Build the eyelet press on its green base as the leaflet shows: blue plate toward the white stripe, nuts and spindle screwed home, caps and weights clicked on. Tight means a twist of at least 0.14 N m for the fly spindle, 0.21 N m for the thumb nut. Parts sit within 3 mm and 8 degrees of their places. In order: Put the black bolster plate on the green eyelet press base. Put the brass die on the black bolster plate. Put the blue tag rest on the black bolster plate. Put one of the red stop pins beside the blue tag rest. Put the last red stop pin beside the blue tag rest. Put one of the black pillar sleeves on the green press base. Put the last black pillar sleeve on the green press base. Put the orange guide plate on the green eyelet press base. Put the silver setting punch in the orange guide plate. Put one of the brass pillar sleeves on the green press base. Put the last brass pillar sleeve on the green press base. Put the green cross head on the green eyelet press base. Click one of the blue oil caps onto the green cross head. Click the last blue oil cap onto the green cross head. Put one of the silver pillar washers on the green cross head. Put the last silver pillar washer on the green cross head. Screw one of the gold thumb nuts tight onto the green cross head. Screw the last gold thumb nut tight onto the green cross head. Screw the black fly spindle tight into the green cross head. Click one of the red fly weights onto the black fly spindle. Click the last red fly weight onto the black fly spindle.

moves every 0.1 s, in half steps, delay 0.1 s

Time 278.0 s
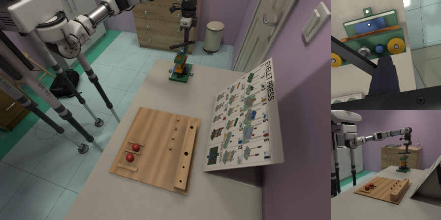C553 R525610442499600499533501594000e441567477

R496500419
R459500432
R435500456
R420500492
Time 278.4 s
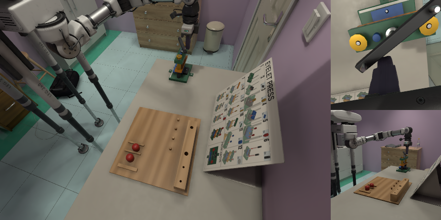C553 R522610428499600500533500594000e446566472

R423502524
R443502556
R470502573
R506502579
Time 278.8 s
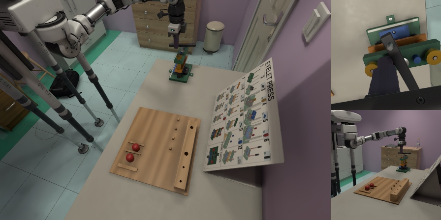C553 R508610434500600500533500594000e435567481

R539500572
R565500544
R578502513
R575502475
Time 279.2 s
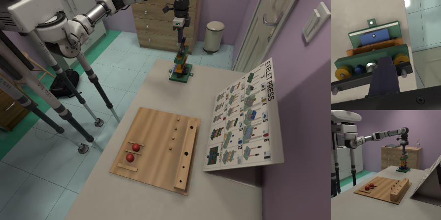C553 R517611445499600499533501594000e434568482

R560502447
R528500425
R496500419
R461500431
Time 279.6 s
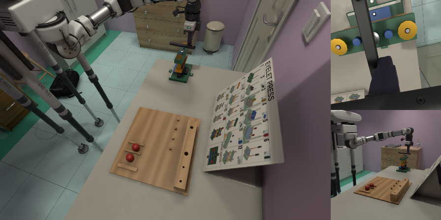C553 R527611434499600500533500594000e446567473

R436500451
R422500490
R423500524
R443502556
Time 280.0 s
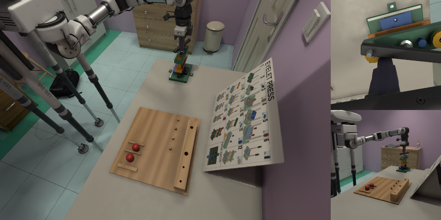C553 R514611427500600500533500594000e442567476

R469502575
R506502579
R537502572
R564502546
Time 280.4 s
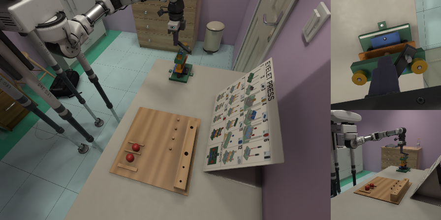C553 R510611441500600500533500594000e432568484

R577502514
R575500475
R562500445
R530502427
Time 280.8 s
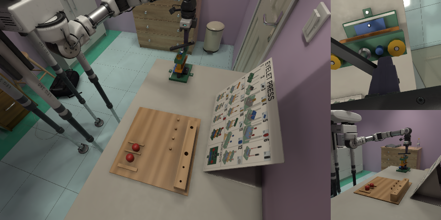C553 R525611442499600499533501594000e441568477

R500502421
R476500434
R466500455
R468500479
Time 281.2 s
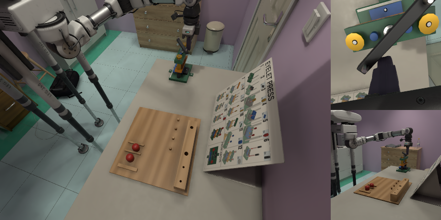C553 R524612428499600500533500594000e447568472

R474500490
R480500492
R481500494
R487500496
